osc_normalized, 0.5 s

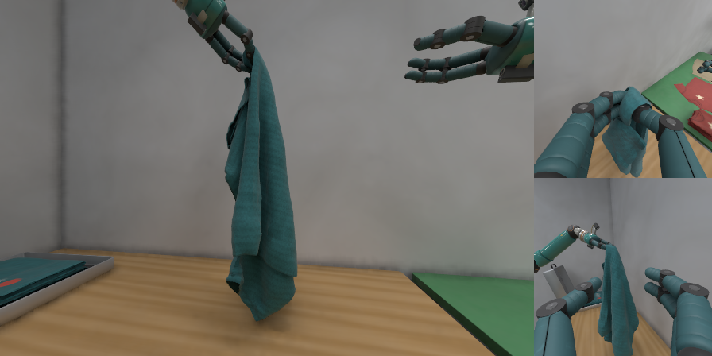R 460 -345 526, 66 73 19, 74 -67 0, 60, tips 0 -39 145, 12 38 147, -12 38 147. L 635 -68 590, 43 -78 -45, -88 -47 -3, 0, tips 0 12 146, 12 -5 148, -12 -6 148. Base. Head -12 0. Camera 196 -19 318, 98 -21 0, -21 -98 0

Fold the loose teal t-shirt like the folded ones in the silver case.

[0.000, 0.000, 0.000, 0.000, 0.000, 0.000, 0.04, 0.000, 0.000, 0.000, 0.000, 0.000, 0.000, 0.000, 0.000, 0.000, 0.007, 0.024, 0.003, -0.012, 0.005, 0.215, 1.00, 0.000, 0.000, 0.000, 0.000, 0.000, 0.000, 0.000, 0.000, 0.000, 0.000, 0.000, 0.000, 0.000, 0.000]
